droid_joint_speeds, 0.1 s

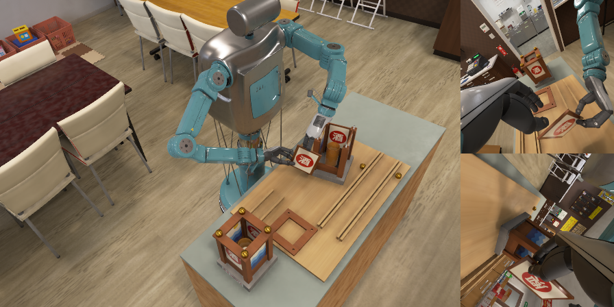R joints 39 68 -87 120 -103 -22 66, 403 -160 958, 95 24 -20, -25 97 -2, 0, tips 15 40 124, 21 54 125, 3 55 125. L joints 94 -7 -83 55 102 -67 -13, 471 -155 1113, -18 4 -98, -23 97 9, 22, tips 15 -29 124, 21 -65 125, 5 -66 125. Torso joints 380. Base. Camera 971 -1005 2101, -52 45 -73, 73 68 -10

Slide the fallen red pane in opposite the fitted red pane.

[0.00, 0.00, -0.01, 0.00, -0.02, -0.01, 0.02, 1.00, 0.000, 0.000, 0.000, 0.000, 0.000, 0.000, 0.000, 0.000, 0.000, -0.19, 0.06, -0.08, 0.17, -0.15, 0.16, 0.06, 0.77, 0.000, 0.000, 0.000, 0.000, 0.000, 0.000, 0.000, 0.000, 0.000, 0.001, 0.000, 0.000, 0.00]
